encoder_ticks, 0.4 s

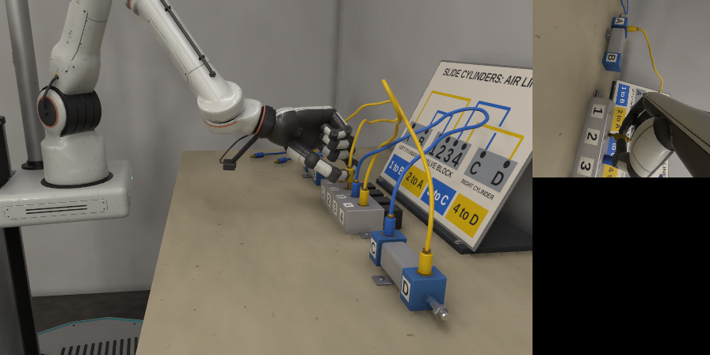R joints 45 20 118 -49 -49 -14, 633 -391 75, 60 -62 -51, 76 64 11, 0, tips 22 52 155, 26 80 157, 9 64 89, -15 61 79, -32 59 72. Torso joints 447. Base. Camera 244 -1207 332, 24 93 -28, 97 -25 0
2564,2279,3393,1496,1490,1890,0,22,52,155,26,80,157,9,64,89,-15,61,79,-32,59,72,447,0,0,2048

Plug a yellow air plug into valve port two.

2564,2267,3390,1479,1498,1908,0,26,69,147,29,63,148,9,65,87,-15,61,79,-31,60,71,447,0,0,2048
